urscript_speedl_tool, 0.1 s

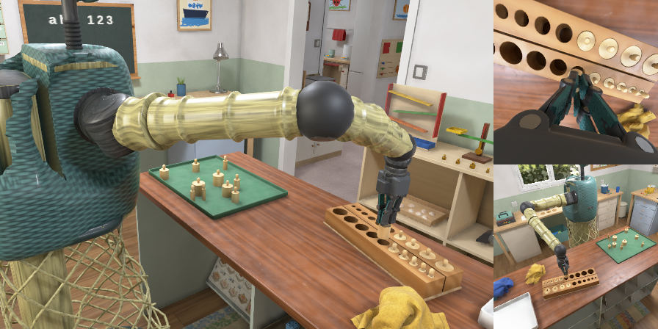R 447 582 1102, -1 100 0, 43 0 -90, 5. Base. Camera 727, 1 36 93, 100 -3 0

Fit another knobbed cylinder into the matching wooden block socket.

speedl(in_tool([-0.003, -0.004, 0.043, 0.00, 0.00, 0.00]), a=5)
rq_move(255)
set_base([0.000, 0.000, 0.00])
